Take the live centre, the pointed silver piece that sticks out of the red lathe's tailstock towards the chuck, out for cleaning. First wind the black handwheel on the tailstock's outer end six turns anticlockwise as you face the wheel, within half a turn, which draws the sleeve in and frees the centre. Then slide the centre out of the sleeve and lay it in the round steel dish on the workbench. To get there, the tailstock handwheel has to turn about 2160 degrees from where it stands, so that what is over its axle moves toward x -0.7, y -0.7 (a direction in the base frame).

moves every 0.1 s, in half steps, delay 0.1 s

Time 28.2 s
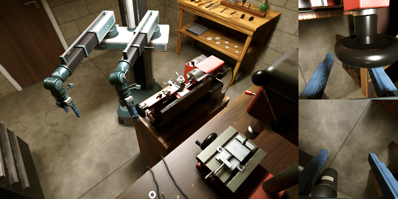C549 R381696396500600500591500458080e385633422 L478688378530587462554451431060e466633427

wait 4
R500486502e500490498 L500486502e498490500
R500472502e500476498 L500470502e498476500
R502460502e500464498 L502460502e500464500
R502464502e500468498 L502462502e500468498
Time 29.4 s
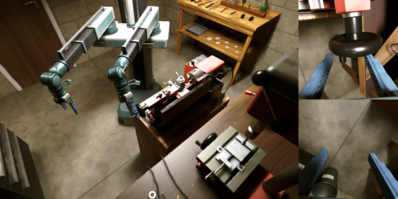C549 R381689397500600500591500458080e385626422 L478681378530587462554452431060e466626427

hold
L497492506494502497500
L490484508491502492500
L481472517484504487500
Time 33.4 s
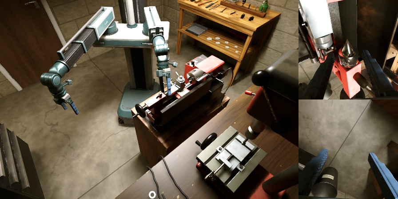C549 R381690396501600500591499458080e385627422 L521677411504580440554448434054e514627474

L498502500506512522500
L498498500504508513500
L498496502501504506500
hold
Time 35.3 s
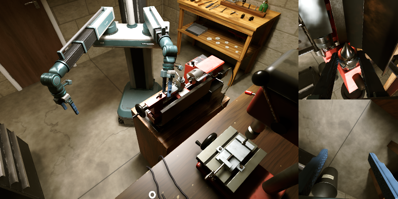C549 R381690396500600500591500458080e385627422 L522678411491581442555456429037e521627472

L528498526500500498500
L533496529
L535496529
L535496527
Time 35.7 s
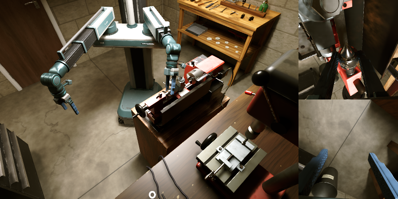C549 R381690396500600500591500458080e385627422 L528678416491581442555456429037e526627477

L530496524
L521496518
L512496512
L505496507
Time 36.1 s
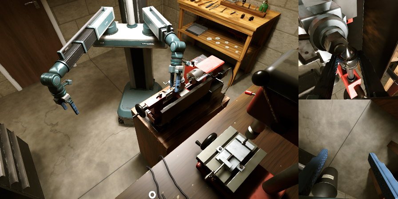C549 R381690396500600500591500458080e385627422 L534678420491581442555456429037e530627480

hold
hold
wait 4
R499492504 L500492502
R499480504e500484500 L500480502e500484500
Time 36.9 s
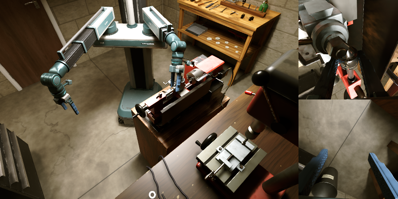C549 R381689396500600500591500458080e385626422 L534678421492581443555456429037e530626480

R500464502e500468498 L499464504e500468500
R500450502e500458498 L499448504e501458506
R500440502e500454498 L499438504e502454509
R500438502e500456498 L502438502e502456509
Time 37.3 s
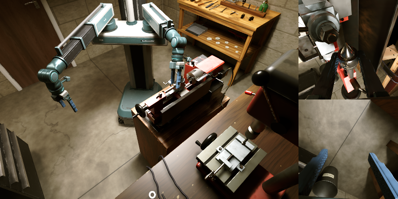C549 R381681396500600500591500458080e385618422 L534669421491581441555455430037e530618481

R500438502e500456498 L500440502e501456504
R500438502e500456498 L500442502e500456502
R500438502e500456498 L500444502e500456502
R500444502e500456498 L500448502e500456498
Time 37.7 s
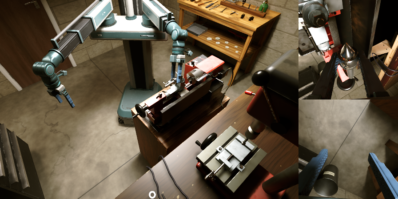C549 R381671396500600500591500458080e385608422 L534658421491580441555454430037e530608481

R500458502e500460498 L499462504e499460494
hold
R500494502
hold
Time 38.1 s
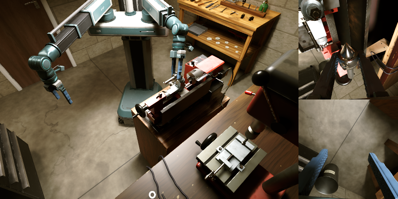C549 R381666396500600500591500458080e385603422 L534654421492581442555456429037e530603481

hold
hold
L500494492498496500500
L498492479496492497500
L498490457495486493500
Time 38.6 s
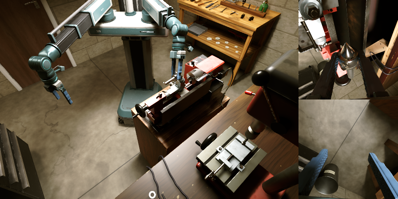C549 R381666396500600500591500458080e385603422 L534654418494581441557454431037e529603479

L502488437493480493500
L513484423493474497500
L526482419490468500500
L538482422489466504500
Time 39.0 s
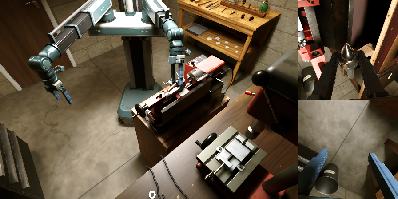C549 R381666396500600500591500458080e385603422 L537652403508577437567449446037e525603467

L544484429491468506500
L553486437490468508500
L560486444490468510500
L564488451491468513500
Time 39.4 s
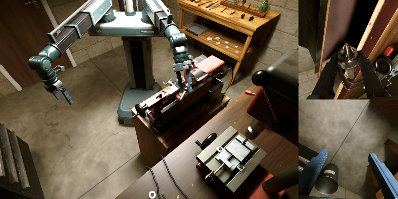C549 R381666396500600500591500458080e385603422 L548650388519574435580450467037e529603453

L570488456491468515500
L573488461491468515500
L577488468491470515500
L578490474489470514500
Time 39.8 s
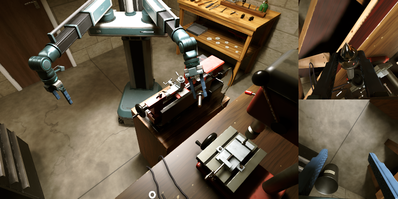C549 R381666396500600500591500458080e385603422 L564649379526572436590458490037e538603443

L581490479489470514500
L583490483489470516500
L586488488489470516500
L587488494487470516500
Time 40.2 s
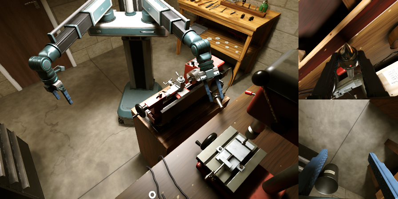C549 R381666396500600500591500458080e385603422 L582648375532570437594469514037e551603438

L586488498487472516500
L587486505487472514500
L588484511485472513500
L584484516483474515500
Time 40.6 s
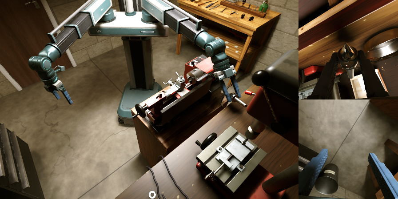C549 R381666396500600500591500458080e385603422 L601646375538568437591482537037e564603437

L581482522483474515500
L575482525483476513500
L561482524484480509500
L541484520489486506500
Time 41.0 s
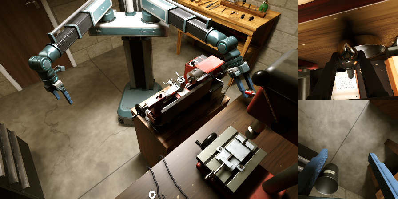C549 R381666396500600500591500458080e385603422 L617644379543564436585497553037e576603441

L524488515493492505500
L509492508
L503492505498498500500
hold
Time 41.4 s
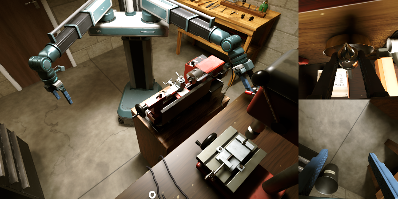C549 R381666396500600500591500458080e385603422 L621643381544563436583500556037e578603442

hold
L504490489498500498500
L513486474496500497500
L524488458
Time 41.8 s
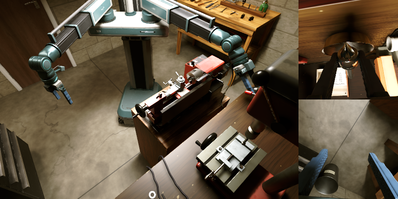C549 R381666396500600500591500458080e385603422 L622642378545561435582500557037e579603440

L532496449500502500500
L527514454509502506500
L518530471518500512500
L507536487522500514500
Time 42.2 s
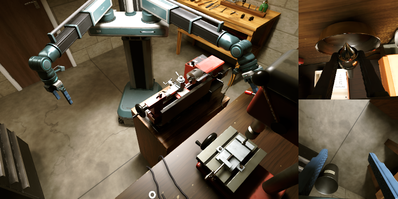C549 R381666396500600500591500458080e385603422 L628646369542567439583500556037e587603428

L500532498520500514500
L497524504516500511500
L497516506515500509500
L497510506509500506500
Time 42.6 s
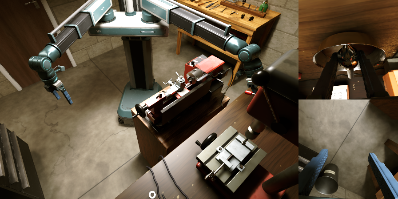C549 R381666396500600500591500458080e385603422 L628653368535578448583500556037e591603422

L497502504506500503500
L497498506
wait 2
L497494504
L498496502500500500517
hold
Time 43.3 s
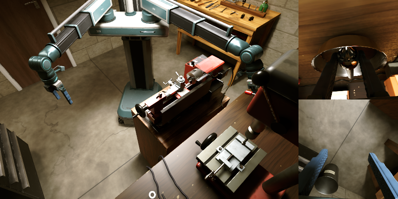C549 R381666396500600500591500458080e385603422 L628653368534580450583500556037e592603420

hold
hold
hold
hold
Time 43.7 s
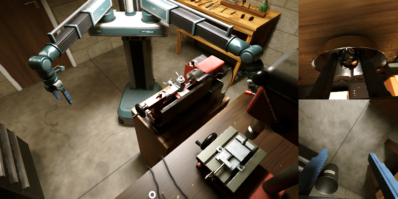C549 R381666396500600500591500458080e385603422 L628654368534580450583500556054e592603420

hold
L499490504496500497500
L497482506493500495510
L494470511483500491500
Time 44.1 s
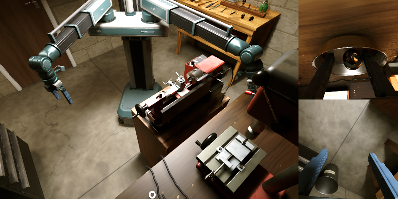C549 R381666396500600500591500458080e385603422 L628653368535579449583500556061e591603422

L491456517478500486510
L485446526475500483500
L477442534473500483506
L468442549473500483500
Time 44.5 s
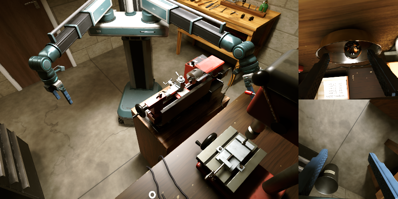C549 R381666396500600500591500458080e385603422 L626645372543565437583500556079e583603434

L462444558475500483500
L462450558480500486500
L466462550484500489500
L475474536489500494500
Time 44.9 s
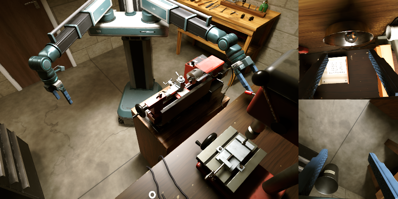C549 R381666396500600500591500458080e385603422 L618634383549549428583500556080e572603451

L485484524494500497500
L493490513
hold
L500496502500500500500
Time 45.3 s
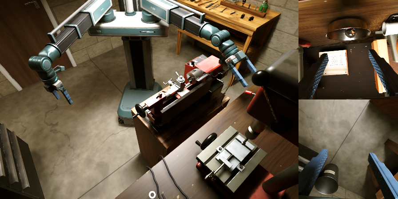C549 R381666396500600500591500458080e385603422 L615632387550545426583500556080e569603455

hold
hold
hold
hold
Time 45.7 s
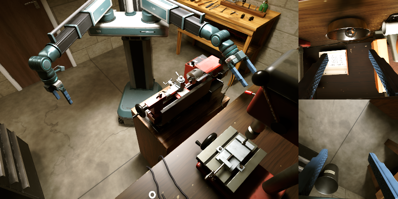C549 R381666396500600500591500458080e385603422 L615632387550546426583500556080e569603454

hold
hold
hold
hold
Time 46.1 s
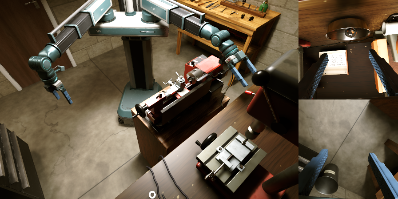C549 R381666396500600500591500458080e385603422 L615632387550546426583500556080e569603454

done
